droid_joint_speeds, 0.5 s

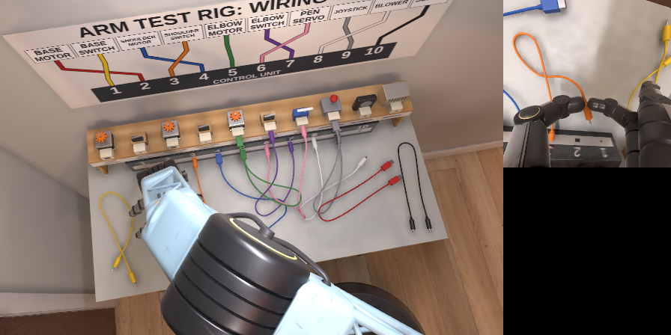R joints -49 65 -15 89 37 29 -81, 620 470 73, 1 8 -100, -3 100 8, 3, tips 0 -16 158, 30 103 174, 0 11 160, -30 106 171. Torso joints 765. Base. Camera 362 338 1157, 28 -8 -96, -27 -96 0

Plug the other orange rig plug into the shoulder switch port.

[0.30, -0.42, 0.13, 0.46, 0.52, -0.11, -0.64, 1.00, 0.000, 0.009, -0.006, 0.000, 0.000, 0.000, 0.000, -0.014, -0.010, 0.000, 0.000, 0.000, 0.002, 0.000, 0.000, 0.000]
